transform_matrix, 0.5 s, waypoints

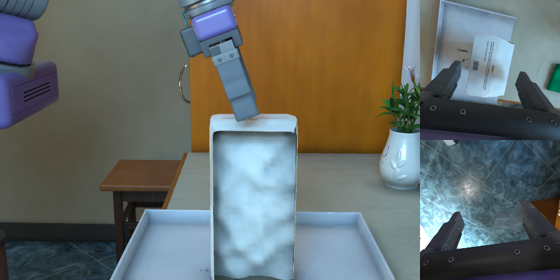R 427 45 341, 0 0 -100, 0 100 0, 94. L 403 619 258, -1 34 -94, 100 1 0, 94. Camera 1126 620 385, -97 -6 -24, -6 100 -1
right matrix: -1.000 0.000 0.000 0.427 0.000 1.000 0.001 0.045 0.000 0.001 -1.000 0.341; gripper: 0.094
left matrix: -0.009 1.000 -0.007 0.403 0.939 0.011 0.344 0.619 0.344 -0.004 -0.939 0.258; gripper: 0.094

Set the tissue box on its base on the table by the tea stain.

right matrix: -1.000 0.000 0.000 0.427 0.000 1.000 0.000 0.046 0.000 0.000 -1.000 0.341
left matrix: -0.002 1.000 -0.002 0.401 0.940 0.002 0.341 0.645 0.341 -0.001 -0.940 0.197; gripper: 0.091
